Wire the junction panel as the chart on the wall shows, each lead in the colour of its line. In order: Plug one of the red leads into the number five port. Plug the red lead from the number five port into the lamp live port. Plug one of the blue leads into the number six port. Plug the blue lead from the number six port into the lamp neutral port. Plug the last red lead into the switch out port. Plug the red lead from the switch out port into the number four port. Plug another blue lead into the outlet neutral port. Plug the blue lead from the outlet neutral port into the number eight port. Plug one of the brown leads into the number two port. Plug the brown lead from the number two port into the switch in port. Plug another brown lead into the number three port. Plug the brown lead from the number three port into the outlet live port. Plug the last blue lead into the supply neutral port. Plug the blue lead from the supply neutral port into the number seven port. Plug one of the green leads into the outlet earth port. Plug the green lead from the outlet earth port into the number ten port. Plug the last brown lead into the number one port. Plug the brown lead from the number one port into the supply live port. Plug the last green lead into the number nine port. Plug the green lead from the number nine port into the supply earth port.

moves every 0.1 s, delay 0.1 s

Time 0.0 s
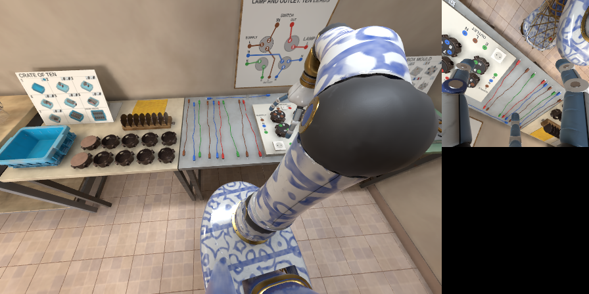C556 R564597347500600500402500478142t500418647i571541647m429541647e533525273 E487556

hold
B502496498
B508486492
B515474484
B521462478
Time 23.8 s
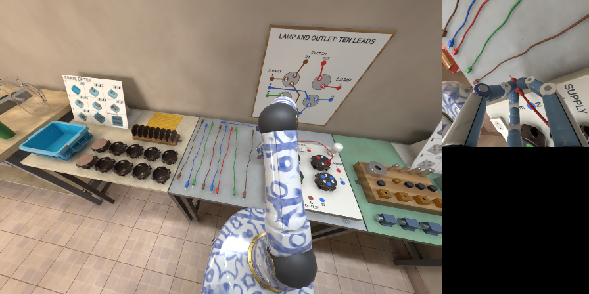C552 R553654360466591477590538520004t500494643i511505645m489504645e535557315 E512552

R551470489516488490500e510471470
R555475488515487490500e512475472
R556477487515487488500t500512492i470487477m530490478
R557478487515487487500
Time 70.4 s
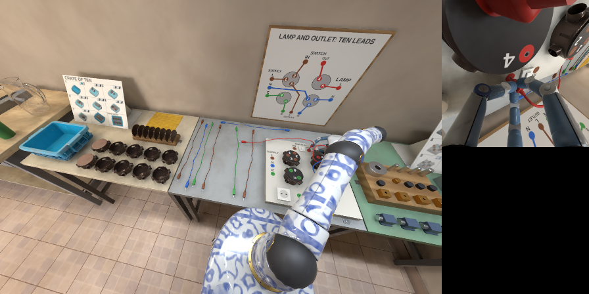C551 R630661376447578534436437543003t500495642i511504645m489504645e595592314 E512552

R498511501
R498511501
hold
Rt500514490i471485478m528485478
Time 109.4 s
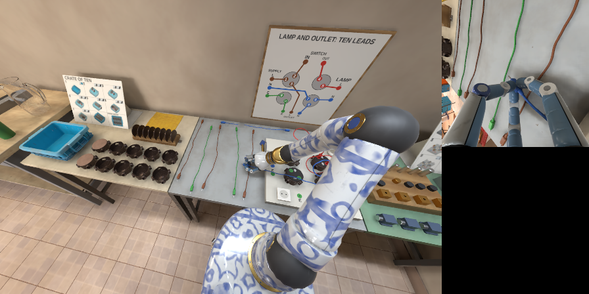C552 R534665353444578528570563466005t500493643i511504646m488504645e573546296 E512552

R525464491497498487500
R539467486495497480500
R549471483493497477500t500511494i474491482
R554473482492497475500
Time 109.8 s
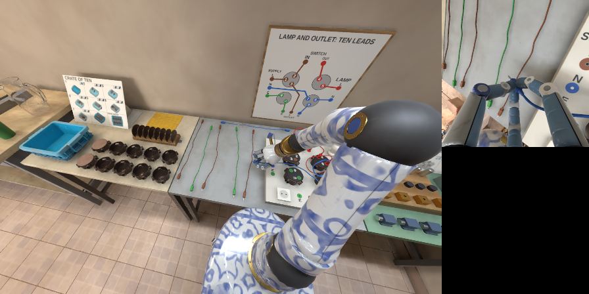C551 R548651348462590522583544465005t500493643i511504646m488504645e559535284 E512552

R556475481492496474500
R557477480491496474500
R557478480490496474500t500510494i473491482m527491482
R557478480490496474500
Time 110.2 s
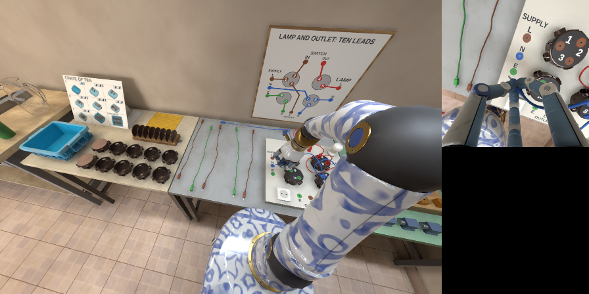C551 R573641339496599509594507467005t500493643i511504646m488504645e551530274 E512552

R557478480490496474500
R558478480490496474500
R558479480489496474500
R557482480489497475500
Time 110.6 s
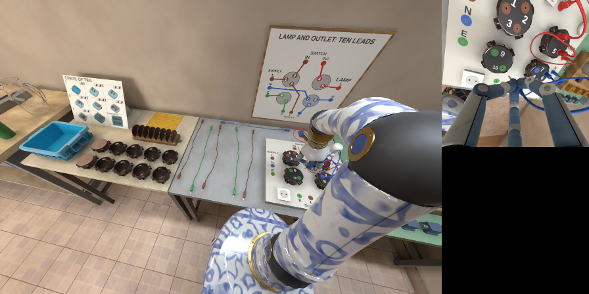C551 R598631330531595497591469474005t500493643i511504646m488504645e549529270 E512552

R554494481489497477500
R548510483490498480500t500509495i472491481m528491482
R531528489494498487500
R516540494
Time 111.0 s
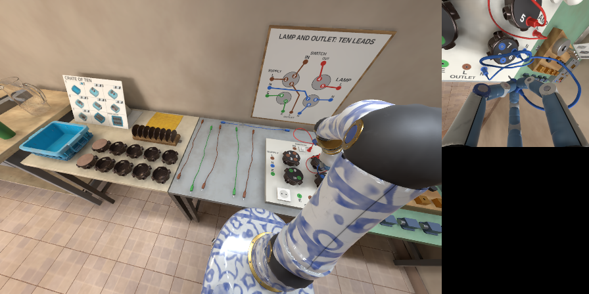C551 R620631322558581486579441483005t500493643i511504646m488504646e551530275 E512552

R506536497m528491481e510511524
R502525499i472491480
R500514499m529491480
Rt500513492i475488482m525488482
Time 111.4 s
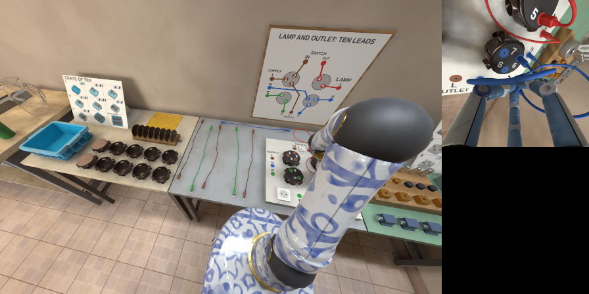C552 R623645321560579486577439485005t500493643i511504646m488504646e554534285 E512552

R500501500
hold
hold
R501504499501500501500
R502507499502499501500
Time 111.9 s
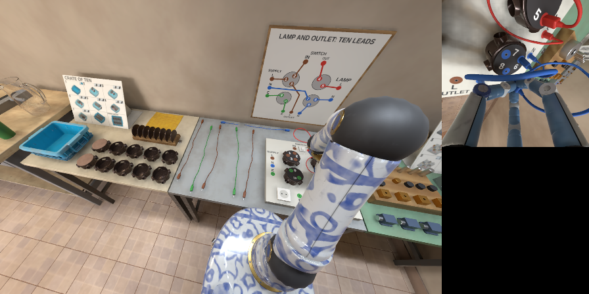C552 R623645321560579486577439485005t500493643i511504646m488504646e555535286 E512552

R502507499
R500506500
R500506500
R500506500
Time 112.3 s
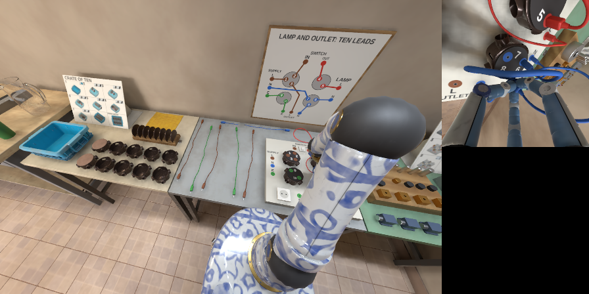C551 R624648321559580488578440484005t500493643i511504646m488504646e555536287 E512552

hold
hold
hold
R501502500
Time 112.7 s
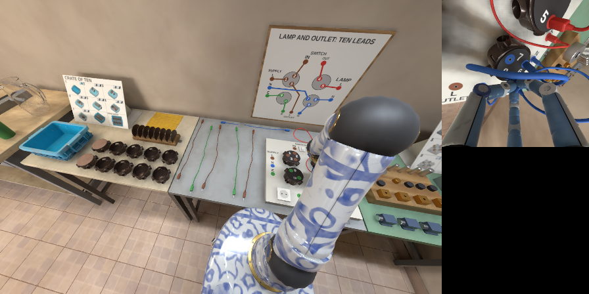C551 R624650321559580488578440484005t500493643i511504646m488504646e556536288 E512552

R501504500
R501506500
R501507499
R501509499
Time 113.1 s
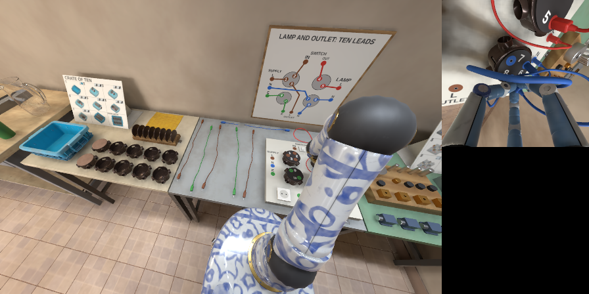C551 R624651321559580488578440484005t500494643i511504646m488504646e556537289 E512552

R502510499
R502510500
R502509500
hold
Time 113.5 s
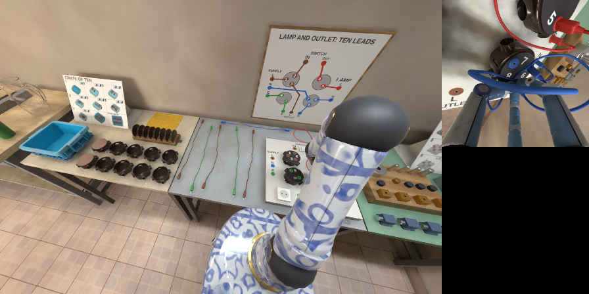C551 R624653321559579488578439484004t500495642i511505646m488505646e556538291 E512552

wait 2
R504505499t500507496i478488485m523489485
R504504499t500498500i488494493m512495493
R503503499t500488504i501502499m499502499
R503502499t500485505i506505501m495505501
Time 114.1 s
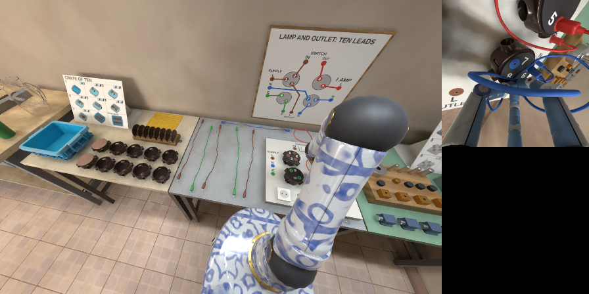C551 R624653321559580488578439484005t500494642i511505645m488505645e556538291 E512552

Rt500485506i506506502m494506502
R501500500t500486505i506506502m495506502
R499499500t500485505i503503501m498502501
R496496501t500485505i501501500
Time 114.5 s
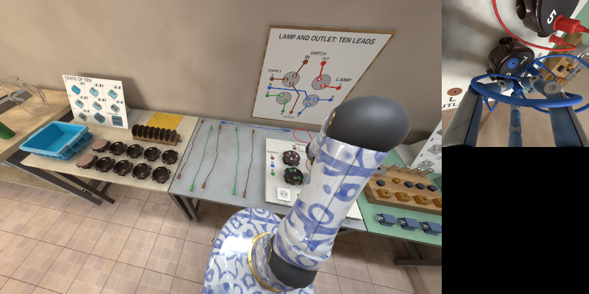C551 R624653321559580488578440484020t500487644i517510647m482510647e556538291 E512552

R490489502t500485505
R484480504t500486505
R481469504i500499500
R478463503498499502500t500504499
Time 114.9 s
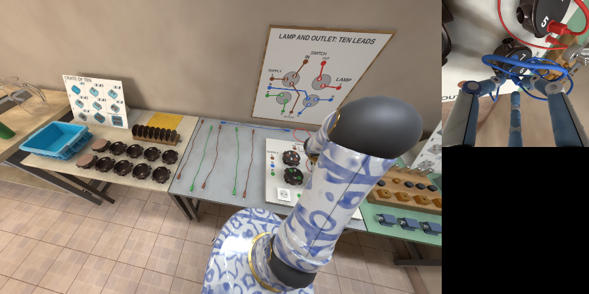C552 R619646322559580488578440484031t500471649i518511647m483510647e554535286 E512552

R466467504490493508500t500509498
R454477505480486515500t500509497
R446494505475480520500
R444509504474478524500
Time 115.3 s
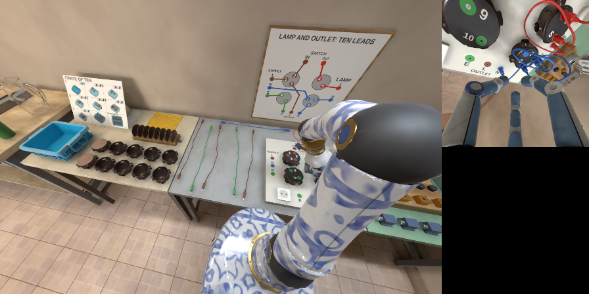C551 R603634324550585481587450507025t500479647i518510647m483510647e549530276 E512552

R443517504474477526500
R444520504476477528500
R445521503478477529500
R444521503480476531500
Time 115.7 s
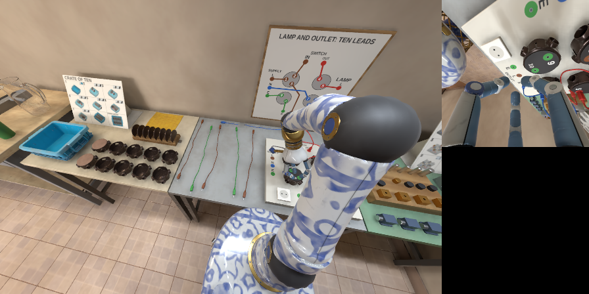C552 R578642325527589462587495549025t500480646i518510647m483510647e550534284 E512552

R444520503482477532500
R444521503484478534500e514522533
R444522503486478535500e516526534
R446522503488479535500
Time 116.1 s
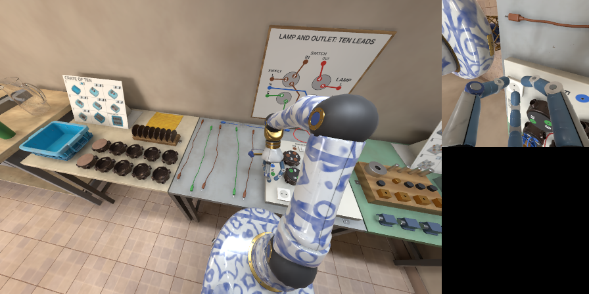C551 R553650325502584445556545570025t500480646i518510647m483510647e553541298 E512552

R451523502491484529500
R459524502495490522500
R473522501498495513500
R487518500
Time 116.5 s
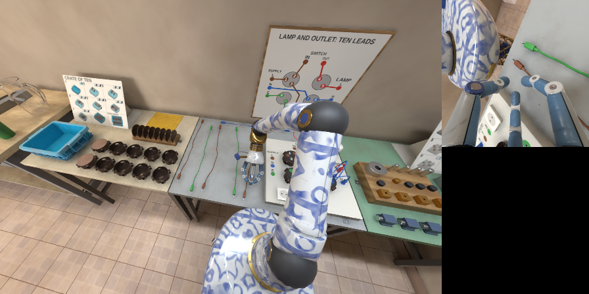C552 R533659326486574435519567572025t500480646i518510647m483510647e557553311 E512552

R495512500500500501500
R499505500
hold
hold
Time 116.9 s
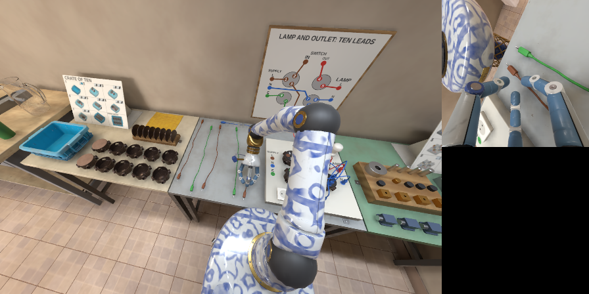C552 R531664326485574434517567572025t500480646i518510647m483510647e557557314 E512552

R500500500
hold
R499501497500501500500
R496505485500504500500
R494509474500506500500
R494512475
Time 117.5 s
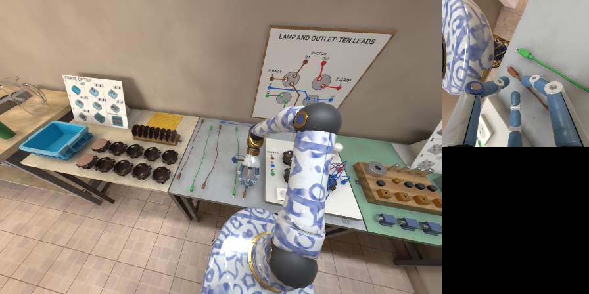C552 R530665323483574435519567571025t500480646i518510647m483510647e557557314 E512552

R496513484
R498511492
R499508496
hold
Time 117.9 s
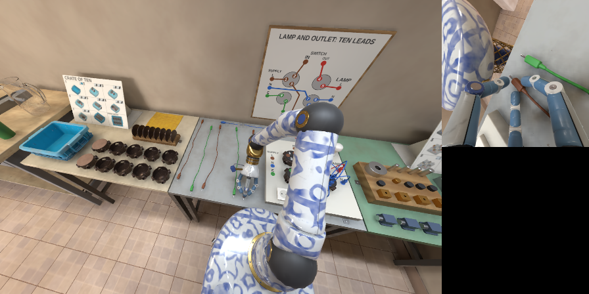C552 R528670316481574435521567571025t500480646i518510647m483510647e558557313 E512552

R500502499
Ri500503501
Rm500503501
Rt500502500i498502501m502501501
R500502500t500508500i496500501m504500501
Rt500510501m504500501
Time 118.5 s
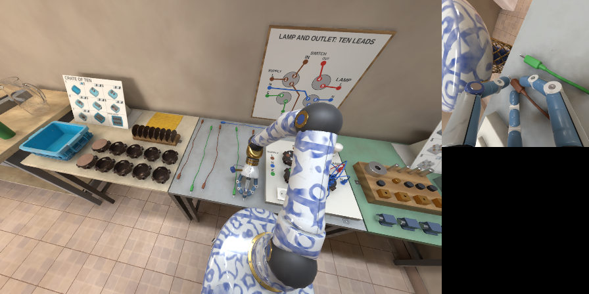C551 R528671315481574435521567571020t500481646i516507646m484507646e558557314 E512552

R500502500t500505500i496500500m505500500
Rt500504500i495500501m505500501
Rt500505497i493499497m507499497
R500501500t500515492i483493490m518492489
Rt500522486i473488480m527487479
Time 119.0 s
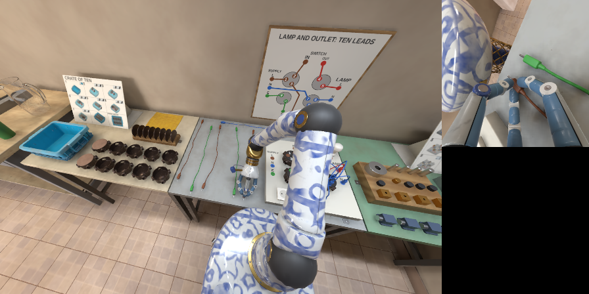C552 R528671316481574435521567571010t500489647i513504647m487504647e558557314 E512552

R500499500t500519489i476489483m524489483
R501497501i476489483m525489482
R501496501t500517490i474489481m526489481
R500492501t500514491
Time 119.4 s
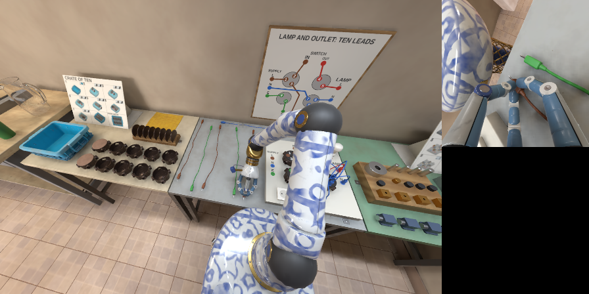C551 R528671315481574435521568571004t500494644i512504645m489504645e558557314 E512552

R500487501501500500500
R501478505504500500500t500512492i475489482
R503467511508498500500t500512493m526489482
R504458518513496501500
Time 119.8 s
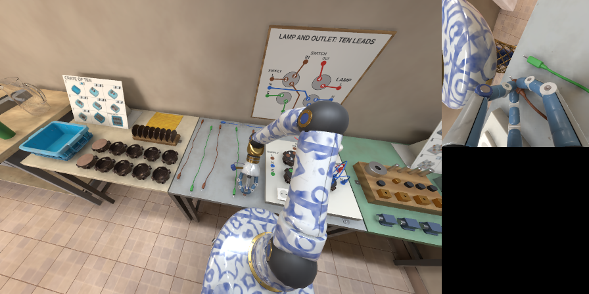C552 R528665317481576437522565573004t500495644i512504645m489504645e557552310 E512552

R505453524517495501500
R507449529520494500500
R508447532522494499500t500511493i475490482m526490482
R508448532522493499500
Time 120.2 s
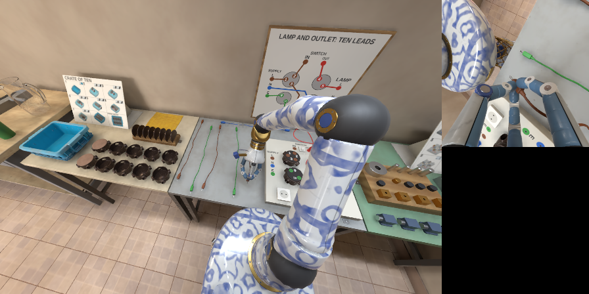C552 R531645327485589457516545588004t500494644i512504645m489504645e553538292 E512552

R508447533522493498500i475491483m525491483
R508447533521493497500t500510494
R509447533521492497500i474491482m526491482
R509447534522492496500
